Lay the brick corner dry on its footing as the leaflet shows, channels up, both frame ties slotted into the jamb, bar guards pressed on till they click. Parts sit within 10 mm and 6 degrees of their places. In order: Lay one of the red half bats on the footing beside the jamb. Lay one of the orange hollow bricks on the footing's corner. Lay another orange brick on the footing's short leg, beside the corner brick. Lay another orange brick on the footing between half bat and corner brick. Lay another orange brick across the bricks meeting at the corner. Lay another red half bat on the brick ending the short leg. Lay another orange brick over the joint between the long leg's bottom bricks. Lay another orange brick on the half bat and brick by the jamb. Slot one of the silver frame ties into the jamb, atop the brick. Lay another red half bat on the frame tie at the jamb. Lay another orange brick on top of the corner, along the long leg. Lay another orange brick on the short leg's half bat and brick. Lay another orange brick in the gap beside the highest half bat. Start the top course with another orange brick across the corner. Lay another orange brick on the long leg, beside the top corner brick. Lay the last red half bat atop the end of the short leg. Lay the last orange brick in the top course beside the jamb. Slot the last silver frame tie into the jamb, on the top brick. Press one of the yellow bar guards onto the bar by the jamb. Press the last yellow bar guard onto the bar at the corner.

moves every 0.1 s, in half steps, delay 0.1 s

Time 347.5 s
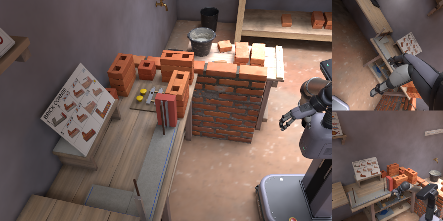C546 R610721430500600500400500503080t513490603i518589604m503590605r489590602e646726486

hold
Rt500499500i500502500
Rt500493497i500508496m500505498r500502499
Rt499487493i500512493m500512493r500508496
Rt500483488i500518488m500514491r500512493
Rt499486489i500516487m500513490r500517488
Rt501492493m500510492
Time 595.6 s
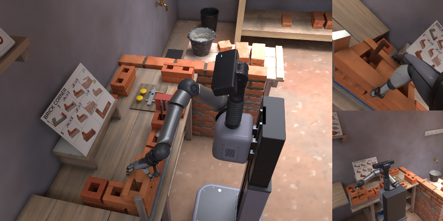C546 R451786418494598483403498523080t513489602i518599597m504598600r489600597e508714483

R502528498
R504518500t501528504m499490502r501498501
hold
hold
hold
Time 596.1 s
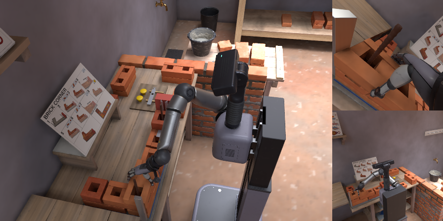C546 R451793418494598483403498523080t513489602i518599597m503599600r490600596e505716482

hold
R504500502t500514503i500494503m500495501r500499501
Rt499500500i500500501m500500501r499500500
Rt499499499i500501499m500501499r500501499
Rt500497499i500502498m500502498r500503498
Rt500496498i500503497m500503497r500504497
Rt502491495i500506495m500507494r500507495
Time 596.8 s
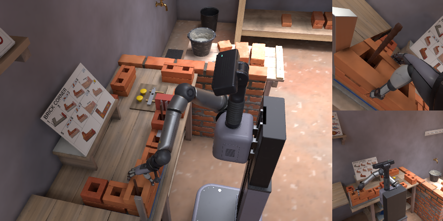C546 R451793418494598483403498523080t513486601i518602595m503601598r490603595e505717482

Rt497489494i500506496r500505496
Rt499490494i500504498m500504497
Rt499493495i500500501
Rt501496497
R500486500
R500462502
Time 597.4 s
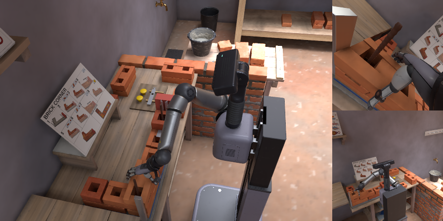C546 R452793418494598483403498523080t512472592i518607592m503608593r489608590e505716482

R497444522500504500500
R495436560500510500500
R493450601500516500500e522464579
R491470629500520500500e521468593
R490490643500522500500e521476597
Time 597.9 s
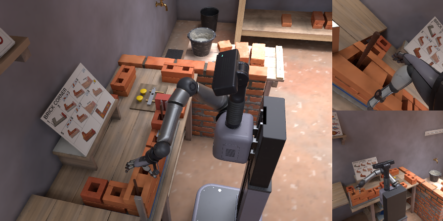C546 R451783428493598484404498529080t513472592i518607593m503608593r490608590e509710492

R488500649500524500500e523480595
R488504649500524500500e527486593
R488506649500524500500e529490591
R488506649500524500500e533496588
R488506651500524498500e533500586
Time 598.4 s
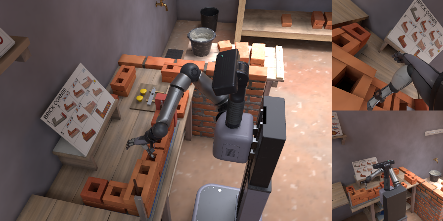C546 R448783457490598484410497543080t513472592i518607593m503608593r490608590e514707511

R488506651500524498500e537504584
R490506649500524500500e536508580
R494508649500526500500e540510576
R496506648500526500500e540514574
R498506650500526500500e544516572
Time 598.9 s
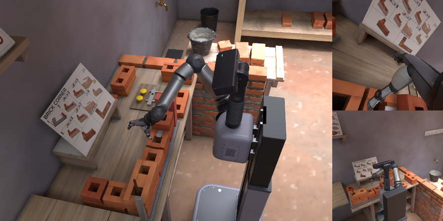C546 R446785487488598485419498558080t513472592i518607593m503608593r490608590e522709527

R502506650500526500500e544518568
R506508650500526500500e546520564
R508508648502528500500e545522560
R512506648502528500500
R516506647500528500500
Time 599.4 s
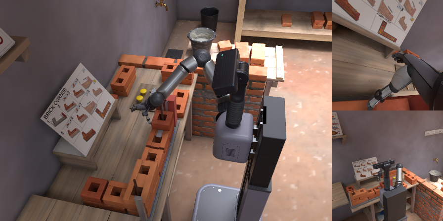C546 R446786518485598487430499572080t513472592i518607593m503608593r490608590e531713540

R518506647500528500500
R522508647500530500500e547530548
R524508647500530500500
R528508645500530500500
R532506644500530500500
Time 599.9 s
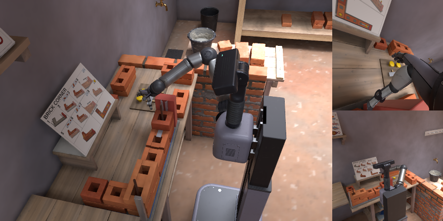C546 R450788548483598490446499584080t513472592i518607593m503608593r490608590e541719550

R536506644502530500500e538530532
R540508644502530500500e536532530
R546508642502532500500e534534528
R550508640500532500500e533532524
R556506637500532500500e531530522
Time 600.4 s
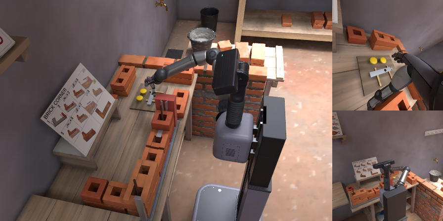C546 R458790577481598494464499593080t513472592i518607593m503608593r490608590e548725556

R561508635500534500500e529530520
R565508635500534500500e527530519
R571508630500534500500e525530517
R575508628500534500500e525530515
R579506626502534502500e521530515
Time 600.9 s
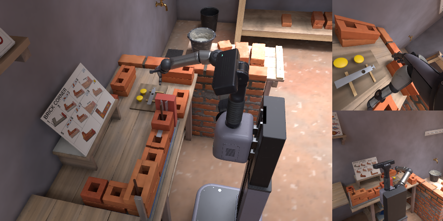C546 R470792604480598497487500599080t513472592i518607593m503608593r490608590e553731559

R583508624502534500500e515530513
R587508621502534500500
R587508621500534500500
R587512619500534500500
R582520616500532500500
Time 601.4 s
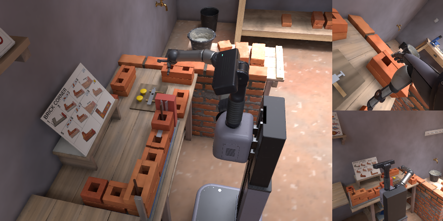C546 R487794629479598501510501599080t513472592i518607593m503608593r490608590e554737562

R569532594502526500500
R545546562502518500500
R524544531
R511530511
hold
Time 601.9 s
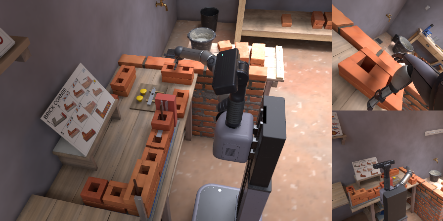C546 R498801645480598504524501597080t513472592i518607593m503608593r490608590e549743563

hold
hold
R500498496
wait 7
R500496498
hold
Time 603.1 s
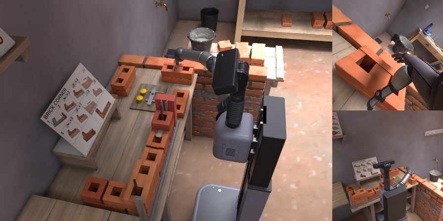C546 R498802645480598505524500597080t513472592i518607593m503608593r490608590e549743563

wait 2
R496520498
R492540500
R492558500502500500500
R494558500
R500542500
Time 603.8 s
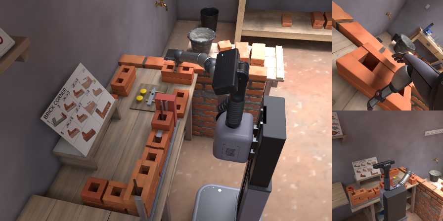C546 R497810645480598505524500597080t513472592i518607593m503608593r490608590e546746562

hold
hold
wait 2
Rt500505504i500494504m500495504r500494504
hold
Rt500504503i500495504m500495504r500494504
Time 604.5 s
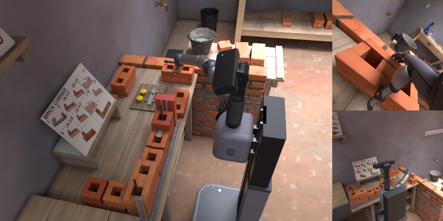C546 R497813646480598506524500597080t513474594i518604595m503605595r490605593e545747562

Rt500502501i500501500m500495504r500495504
R500498496m500495503r500495503
Rt500502501m500494503r500501499
Rt500503502m500499500r500501499
Rt500503502
Rt500503502
Rt500503502m500499500
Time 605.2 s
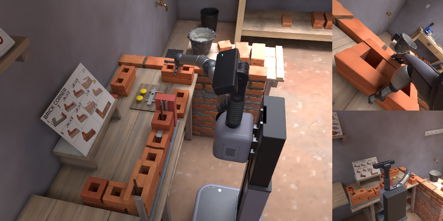C546 R497813646480598506524499597080t513481599i518604595m503601599r490603594e545747562

hold
Rt500502501
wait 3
Rt500503501i500494503m500497501r500499501
Rt500515504i499487506m500493502r500497501
Rt501528505i499481507m500489502r500495502
R500498496t501531505i499480507m500488503r500494503
R500496496t501528505r500496502
R500494496r500495502
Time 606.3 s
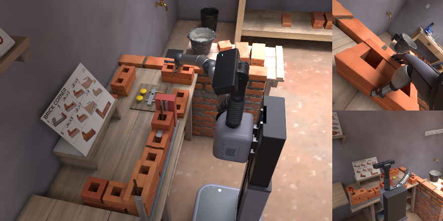C546 R497812646480598506525499597080t513489601i518600597m503600599r490601595e545747562

R500492496t501526504m500488503
R500490496
R500486496
R500480496
R500474494
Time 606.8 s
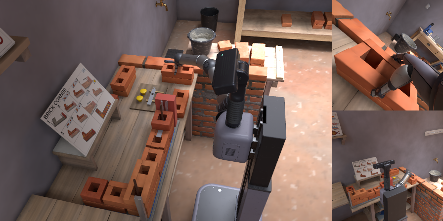C546 R497812646480598506524499597080t512490602i517600597m503599599r489600595e545747562

R498460492500498500500e512492501
R497440490500496500500
R487428483500486502500
R475420473500474500500
R460426462500460500500t499528504m501490502
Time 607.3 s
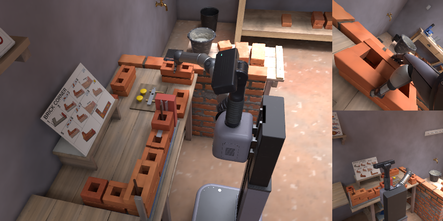C546 R495806645479598504521500598080t513489602i517599598m502598600r489599596e548744563

R452432457502454500500
R449440455502450500500
R449444453502450500500
R449444453500450500500i501484505
R449444451500450500500
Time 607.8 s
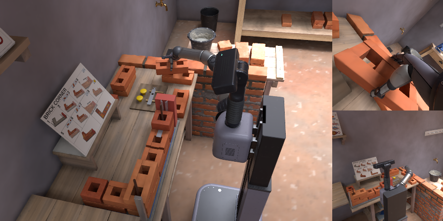C546 R485796637479598498489500599080t512488602i517599598m503598600r489599596e552741562

R449442447500450500500
R451442445500450500500
R455442442500450500500
R457444438500450502500
R460444436500450502500
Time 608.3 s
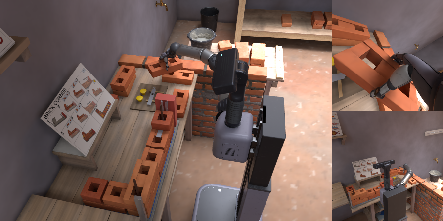C546 R475787628482598490456501590080t512488601i518598598m503598600r489599596e552739562

R460444432502450502500
R464444430502450500500
R464444426502450500500
R466444424500450500500
R468444422500450500500e490498497
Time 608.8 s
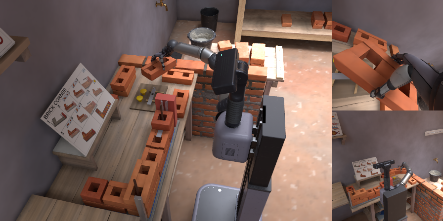C546 R467779615486598485428500569080t512488601i518598598m503598600r489599596e551738561

R471444417500450500500e488498499
R473446415500450500500e492496494
R475444413500450502500e492490492
R475444409500450502500e487486491
R477444405500450502500e485484491
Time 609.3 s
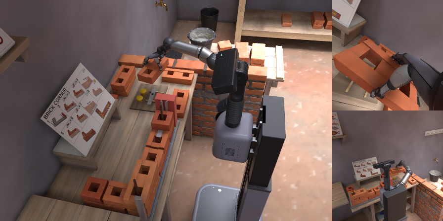C546 R460771599492598480409500541080t512488601i518598598m503598600r489599596e550737561

R479444401500450500500
R482446399500450500500t502529504i500485505
R484446397500450500500
R484446395500450500500
R486444393500450500500
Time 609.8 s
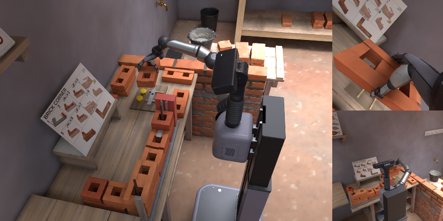C546 R456762580499598478400500507080t513488601i518598598m503598600r489599596e546733559

R486444393500450502500
R488446392500452502500
R489450402500456502500
R492458418502464500500
R495466444502476500500
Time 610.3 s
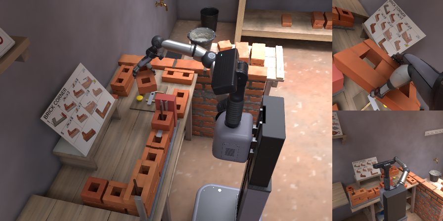C546 R453754560506598479403500474080t513488601i518599598m503598600r489599596e541729556

R500476468500486500500
hold
R504488494500498502500
hold
hold
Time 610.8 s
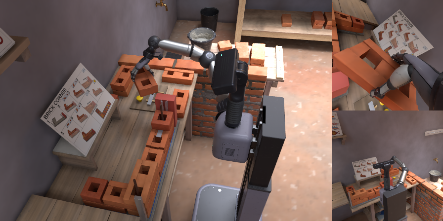C546 R452752555508598479406500466080t513488601i518599598m503598600r489599596e539728555

hold
R504486496 B500500505
B501499514
B502499525
Rt500529504i500486505 B503498535
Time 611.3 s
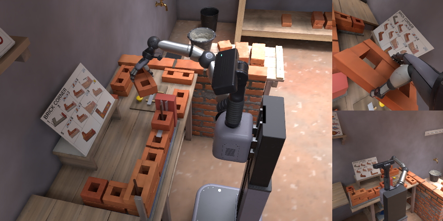C546 R450752552508598480407500464080t513488601i518598598m503598600r489599596e535728554

B503498544
B504498553
B504498561
B505497568
B505497574
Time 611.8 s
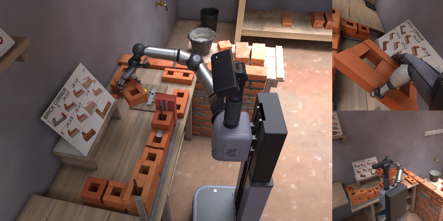C546 R431752531511598482415500448080t512488601i518599598m503598600r489599596e514728547

B506497579
B506497583
B506496585
B506496585
B507497584
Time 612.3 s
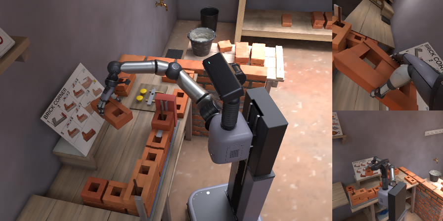C546 R412752490516598486434500425080t512488601i518599598m503598600r489599596e486728530

B507497583
B506497580
R506488498 B505497575
B505497569
B504497562
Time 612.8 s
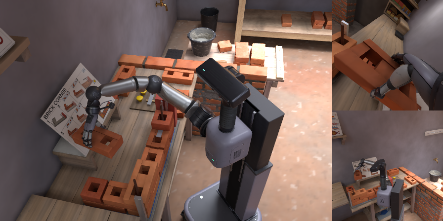C546 R405752447520598491457500410080t512489601i518599598m503598600r489599596e465728506

B504498555
B503498546
B503499536
B502499526
B501499516
